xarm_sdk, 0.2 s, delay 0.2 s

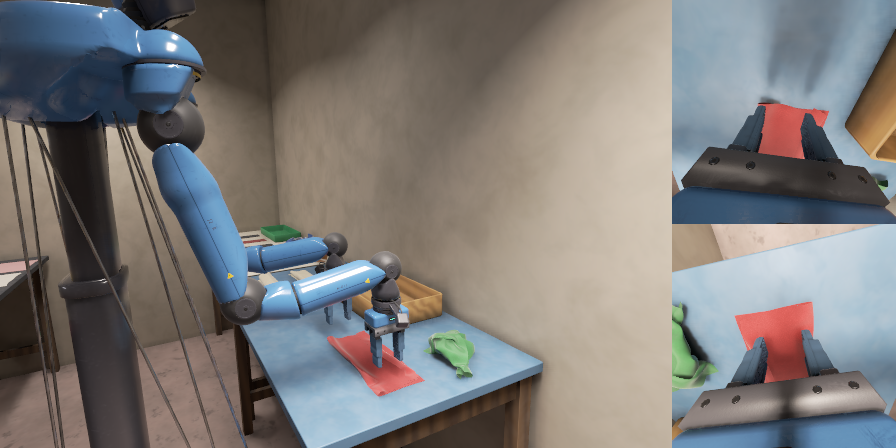R 501 -249 67, 1 0 -100, -100 -6 -1, 49. L 482 15 69, 1 0 -100, 100 7 1, 51. Base. Camera 92 -985 541, 36 92 -17, 93 -37 -4
right.set_servo_cartesian([501.0, -249.2, 67.2, -179.2, 0.0, -86.5])
right.set_gripper_position(442)
left.set_servo_cartesian([481.7, 15.2, 69.2, 179.4, 0.0, 94.1])
left.set_gripper_position(459)
base.move(0.0, 0.0, 0.0)

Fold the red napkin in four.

right.set_servo_cartesian([475.4, -260.0, 52.9, -179.7, -0.1, -87.5])
right.set_gripper_position(406)
left.set_servo_cartesian([461.9, -11.9, 52.7, 180.0, 0.1, 93.2])
left.set_gripper_position(405)
base.move(-0.1, -0.1, 0.0)
